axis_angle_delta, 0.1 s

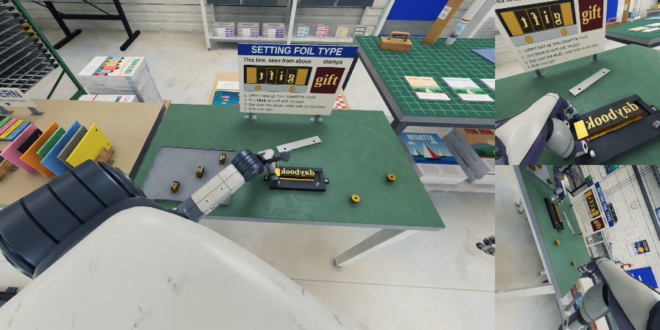R 469 -340 209, 41 -12 -91, 48 87 10, 96, tips 15 -12 123, 21 106 124, 4 106 125, -13 107 122, -28 104 102. L 511 212 38, 25 -38 -89, -83 -55 0, 26, tips 14 -18 124, 15 -73 126, 7 -44 65, -10 -42 57, -22 -40 52. Base. Head 37 54. Camera 109 44 649, 47 36 -81, 60 -80 0

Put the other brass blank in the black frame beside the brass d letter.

right position: 0.0 0.0 0.0; thumb: 0.0 0.0 0.0; index: 0.0 0.0 0.0
left position: 0.0 0.0 0.0; gripper: 2.7; thumb: 0.1 0.0 0.0; index: 0.0 -0.3 0.0; middle: 0.0 0.0 0.6; ring: 0.0 0.2 0.5; little: 0.0 0.1 0.4
head: 0.1 -0.2
